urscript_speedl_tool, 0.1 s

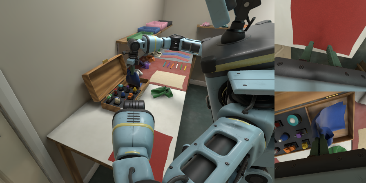R -25 437 925, -3 100 6, 39 -5 92, 2. L -4 512 349, 0 100 0, 93 0 -38, 38. Base. Camera 1374, 1 55 84, 100 -3 0

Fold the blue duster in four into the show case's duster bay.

speedl(in_tool([-0.004, -0.024, 0.059, 0.09, 0.04, -0.01]), a=5) # right
rq_move(255) # right
speedl(in_tool([0.000, 0.000, 0.000, 0.00, 0.00, 0.00]), a=5) # left
rq_move(168) # left
set_base([0.000, 0.000, 0.00])
